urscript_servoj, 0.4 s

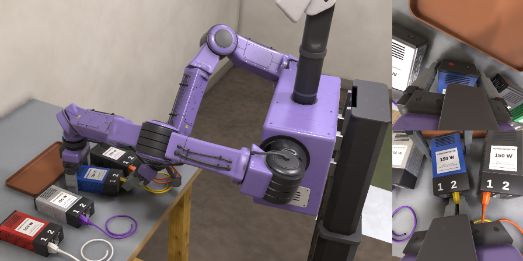R joints 119 -11 51 97 53 60 -83, 509 97 22, 64 7 -76, 12 -99 1, 12. L joints 100 6 50 43 -28 -87 60, 657 121 21, 0 0 -100, 12 -99 0, 94. Torso joints 681. Camera 36 1143 964, 21 -81 -55, -96 -28 4
servoj([2.0793, -0.1846, 0.8832, 1.6976, 0.9253, 1.0544, -1.4458]) # right
rq_move(222) # right
servoj([1.7513, 0.1011, 0.8776, 0.7559, -0.4912, -1.5196, 1.0535]) # left
rq_move(0) # left
set_torso([0.681])

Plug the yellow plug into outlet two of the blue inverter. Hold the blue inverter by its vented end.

servoj([2.0863, -0.1835, 0.8876, 1.7094, 0.9251, 1.0592, -1.4409]) # right
rq_move(146) # right
servoj([1.7536, 0.1004, 0.8766, 0.7550, -0.4878, -1.5222, 1.0603]) # left
